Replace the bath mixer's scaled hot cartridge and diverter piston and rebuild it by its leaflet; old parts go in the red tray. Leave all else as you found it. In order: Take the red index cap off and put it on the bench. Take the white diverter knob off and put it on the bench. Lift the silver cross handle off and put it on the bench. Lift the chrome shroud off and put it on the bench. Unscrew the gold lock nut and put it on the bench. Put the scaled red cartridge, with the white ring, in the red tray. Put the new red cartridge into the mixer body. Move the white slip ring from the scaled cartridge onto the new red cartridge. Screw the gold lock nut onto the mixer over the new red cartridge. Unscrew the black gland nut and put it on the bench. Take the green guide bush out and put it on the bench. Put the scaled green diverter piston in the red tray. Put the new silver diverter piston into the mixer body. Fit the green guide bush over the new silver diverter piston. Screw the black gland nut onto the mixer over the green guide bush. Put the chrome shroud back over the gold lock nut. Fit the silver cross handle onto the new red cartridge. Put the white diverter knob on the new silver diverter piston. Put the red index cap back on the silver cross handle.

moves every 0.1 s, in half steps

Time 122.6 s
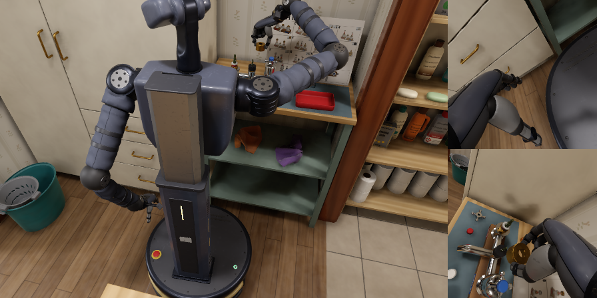C543 R545649580499600500417499555021t516523624i514572625m506545563r490543556l478542551e600624501 L415815476500600500484500401096t515512623i521394624m504394625r487393622l472396602e393695424

R597524473500566500500
R595524475500566500500
R592524476500566500500t500518495
R583532479500566500500
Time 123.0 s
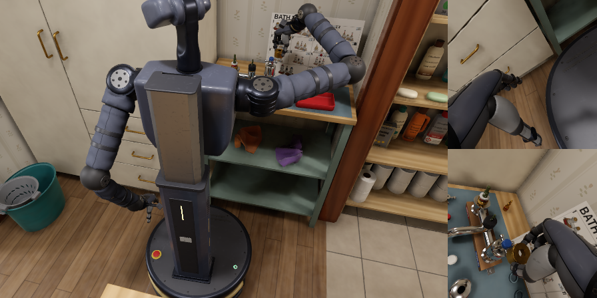C543 R566654575499600501453499588021t516523624i514572625m506545563r490543556l478542551e609627483 L415815476500600500484500401096t515512623i521394624m504394625r487393622l472396602e393695424

R570542481500566500500e516510444
R554558484498546499500e511508455
R541572491498520499500
R527580494
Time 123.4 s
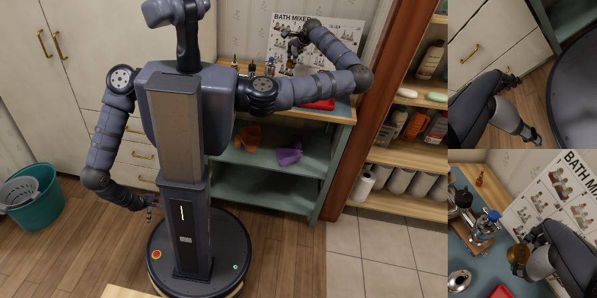C543 R578664572499600500484500599021t516523624i514572625m506545563r490543556l478542551e611630474 L415815476500600500484500401096t515512623i521394624m504394625r487393622l472396602e393695424

R513584498
R503588499
R498588499
R498578499
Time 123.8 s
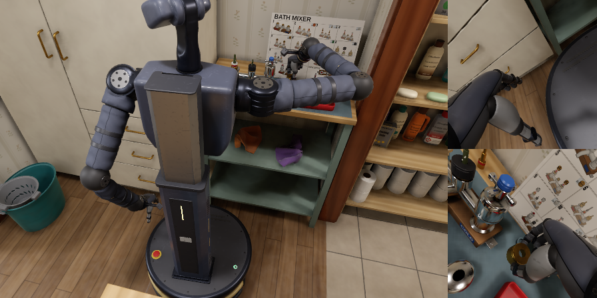C543 R580685571499600500485500599021t515523624i514572625m506545563r490543556l478542551e612635472 L415815476500600500484500401096t515512623i521394624m504394625r487393622l472396602e393695424

R500564500
R500544500
R500526500
R500512500
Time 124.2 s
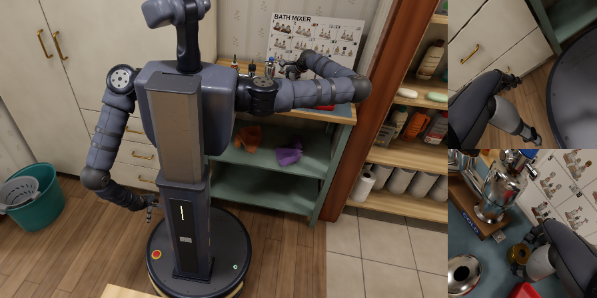C543 R580695571499600500485500599021t515523624i514572625m506545563r490543556l478542551e612637473 L415815476500600500484500401096t515512623i521394624m504394625r487393622l472396602e393695424

R498504499
hold
hold
Rt500517496i503483496
Rt500508499i501492499
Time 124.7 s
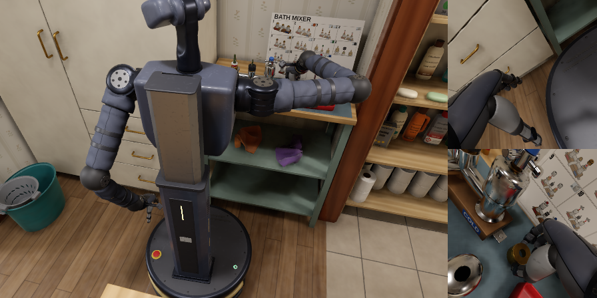C543 R580696571499600500485500599021t515523624i515572625m506545563r490543556l478542551e612637473 L415815476500600500484500401096t515512623i521394624m504394625r487393622l472396602e393695424

Rt500499500i500501500
Rt500498500i499502500
Rt501497500i500503500
Rt500496500i500503500
Rt500494500i500505500m500499504r500499502l500499501
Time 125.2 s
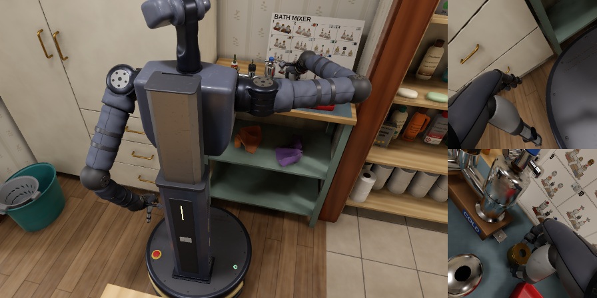C543 R580697571499600500485500599026t515519624i514576625m506545563r490543556l478542551e612638473 L415815476500600500484500401096t515512623i521394624m504394625r487393622l472396602e393695424

Ri501504500m500498507r500498506l501498505
Rm500498507r500499504l500499503
Rm500500506r500498506l501499505
Rm500501504l501499504
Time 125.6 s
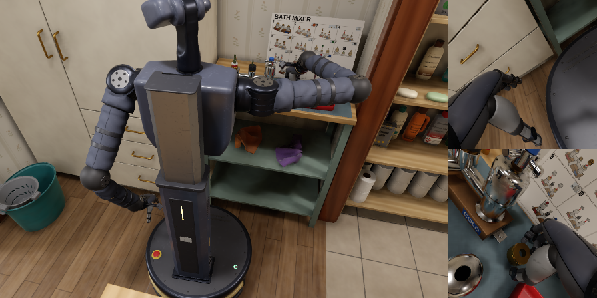C543 R580697571499600500485500599032t515514624i515580625m506543570r490542561l478540555e612638473 L415815476500600500484500401096t515512623i521394624m504394625r487393622l472396602e393695424

R500492500
R500478500m500500502r500500502
R500454500l500500501
R500430500
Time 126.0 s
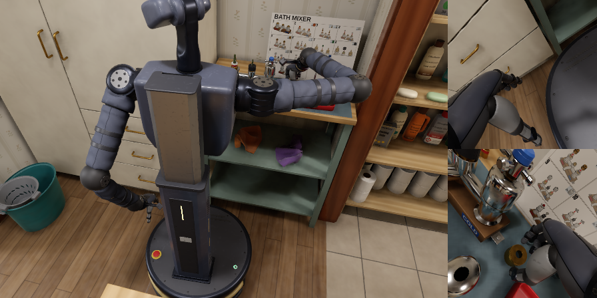C543 R580692571499600500485500599032t515514624i515580625m506543574r490540565l479539559e612637472 L415815476500600500484500401096t515512623i521394624m504394625r487393622l472396602e393695424

R500412500r500500501e499476497
R500398500e499474504
R493394502e497472508
R484396505500500500500t500502500i500498500
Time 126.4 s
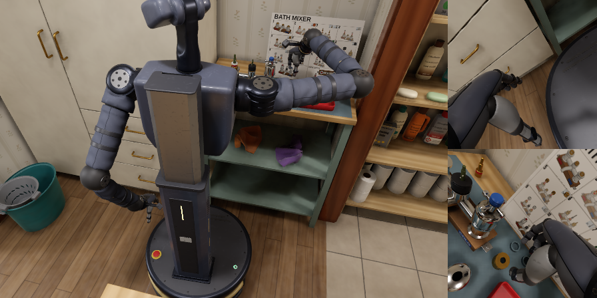C543 R580671571499600500485499599032t515514624i515580625m506543574r490540566l479539559e612631472 L415815476500600500484500401096t515512623i521394624m504394625r487393622l472396602e393695424

R463408511500496500500t500510500i500490500
R435426516500488500500t500512500i500488500
R414452524500484500500t500504500i500496500
R401476526500482500500i500499500
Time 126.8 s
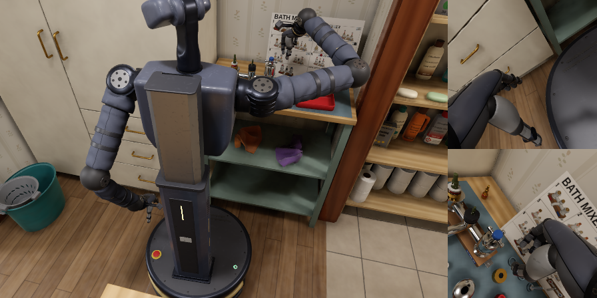C543 R567655574499600501478499597018t515524624i515570625m506543574r490540566l479539559e609626482 L415815476500600500484500401096t515512623i521394624m504394625r487393622l472396602e393695424

R396492527498480499500t501500500i500498500e477482564
R396496528500480500500t501512498i501486497m500500498r500500498l500500499e472480565
R396498528500482500500t500504500i500497500m500501500r499500500l500500501e468482565
R396500527500482500500t500508498i501493498m500500499r500500499l501500500e463486566
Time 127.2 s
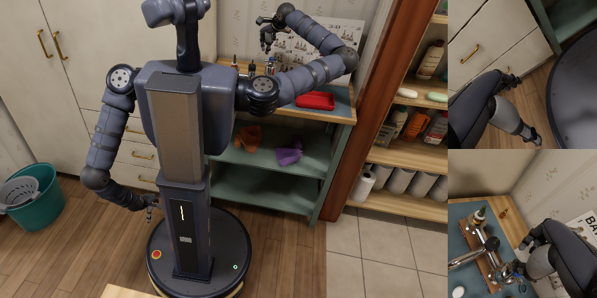C543 R545653580500600500464500593009t516529623i516563624m506544573r490540565l478539559e603622496 L415815476500600500484500401096t515512623i521394624m504394625r487393622l472396602e393695424

R396498528500482500500t499497501i499505501m500500501r500500501
R396498528500482500500
R403500525502484501500t500496501
R415504522502484501500
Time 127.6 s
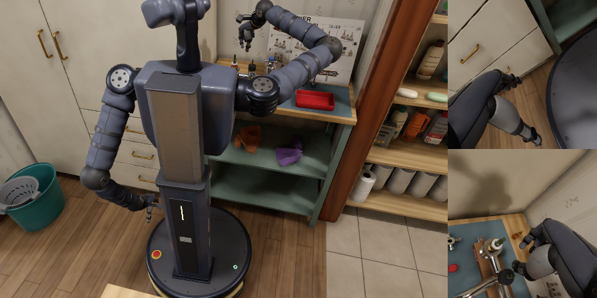C543 R523653585500600500452500588013t515527624i515567625m506544574r490540566l479539559e592620510 L415815476500600500484500401096t515512623i521394624m504394625r487393622l472396602e393695424

R441512514500488500500e467496535
R470522507
R491518503
R498508499501500503500
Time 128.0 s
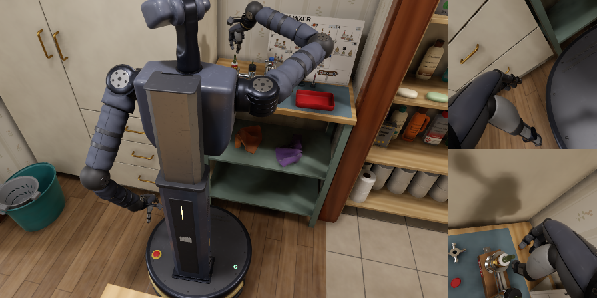C543 R514657587500600500448500585014t515526624i515567625m506544574r490540566l479539559e587620515 L415815476500600500484500401096t515512623i521394624m504394625r487393622l472396602e393695424

hold
hold
R499512502
R499526502
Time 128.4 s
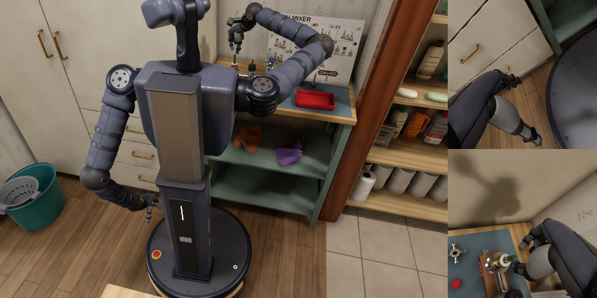C543 R514658587500600500447500585014t515526624i515567625m506544574r490540566l479539559e588621515 L415815476500600500484500401096t515512623i521394624m504394625r487393622l472396602e393695424

R502544501
R502552501
R500546500
R500530500
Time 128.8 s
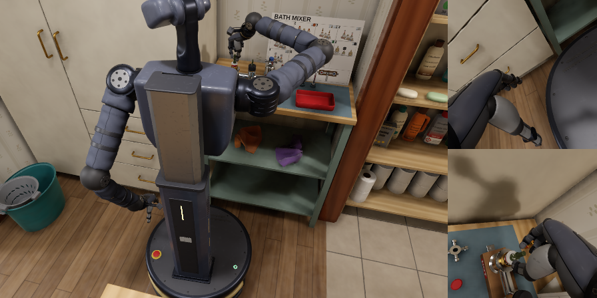C543 R514666587500600500447500585014t515526624i515567625m506544574r490540566l479539559e589626515 L415815476500600500484500401096t515512623i521394624m504394625r487393622l472396602e393695424

R500514500
hold
hold
Rt500504500i500497500
Rt500505500i500496500
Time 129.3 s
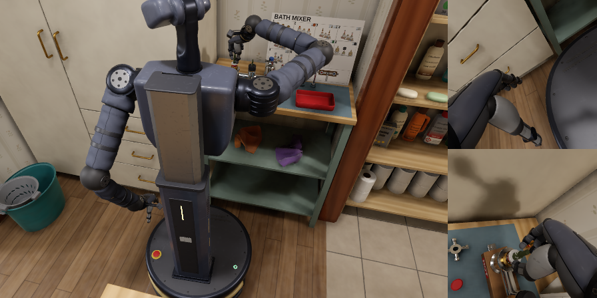C543 R514669587500600500447500585014t515526624i515567625m506544574r490540566l479539559e589627515 L415815476500600500484500401096t515512623i521394624m504394625r487393622l472396602e393695424

Ri500496500
Rt500504500i500496500
Rt500503500i501496500
Rt500504500i501496500
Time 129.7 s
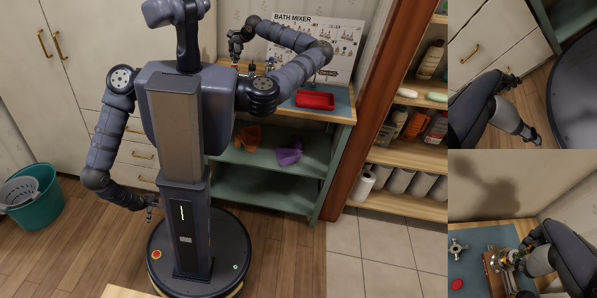C543 R514669587500600500447500585006t515532624i515562625m506544574r490540566l479539559e589627515 L415815476500600500484500401096t515512623i521394624m504394625r487393622l472396602e393695424

Rt500498500i501496500
Ri500496500
Rt500503499i500498499
Rt500509498i500495498m500500498r500500498l500500499
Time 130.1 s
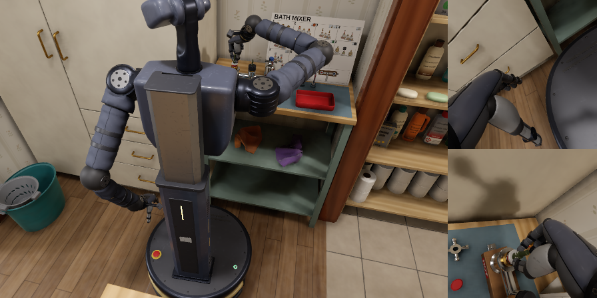C543 R514669587500600500447500585005t515531624i516558625m506544574r490540566l479539559e589627515 L415815476500600500484500401096t515512623i521394624m504394625r487393622l472396602e393695424

Rm500500497r500500497l500500497
Ri501494498m500500497r500500497
Rm500500497r500500497l500500497
Rm500500497r500500497
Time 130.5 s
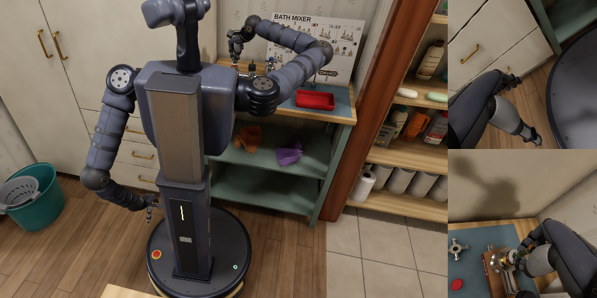C543 R514669587500600500447500585002t515533624i516558625m506544571r490540563l479539556e589627515 L415815476500600500484500401096t515512623i521394624m504394625r487393622l472396602e393695424

Rm500500497r500500497l501501498
hold
R500492500m500500497r500501498l500501498
R500480500
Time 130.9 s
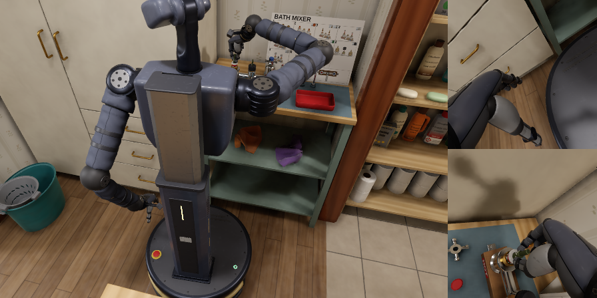C543 R514668587500600500448500585003t515533624i516558625m507544567r490540559l479541553e589627515 L415815476500600500484500401096t515512623i521394624m504394625r487393622l472396602e393695424

R500460500
R503446497m500500498r500501499e497468497
R515444486500496500500
R532454473500492500500
